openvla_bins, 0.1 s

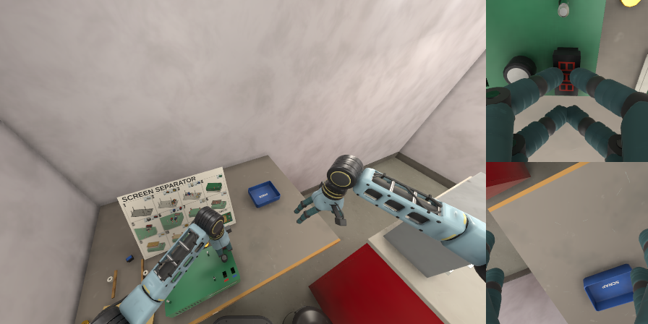R 257 185 560, 0 73 68, -100 0 0, 112, tips 19 -66 131, 19 66 131, -19 66 131, -19 -66 131. L -77 330 647, 11 69 72, -41 -62 67, 4, tips 19 10 130, 19 -11 131, -19 -5 130, -19 5 130. Base. Head 0 43. Camera 785, 0 -73 -68

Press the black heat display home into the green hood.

128 128 128 128 128 128 255 128 128 128 128 128 128 128 128 128 128 128 128 127 130 130 128 128 128 0 128 128 128 128 128 128 128 128 128 128 128 128 128 128 128 128 128
